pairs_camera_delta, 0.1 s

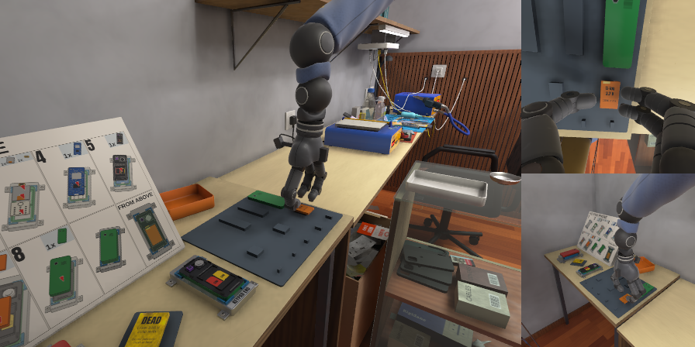R 101 71 724, -4 91 41, 57 -32 76, 35, tips 0 -30 159, 15 28 160, -15 28 160. Camera 1150, -2 -93 -37

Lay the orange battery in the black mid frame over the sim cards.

position x=+1 y=+7 z=+3 rotation rx=-2.4 ry=+1.3 rz=-3.2 grip=-1 thumb thumb_x=+0 thumb_y=+0 thumb_z=+1 index index_x=+0 index_y=+0 index_z=+0 middle middle_x=+0 middle_y=+0 middle_z=+0
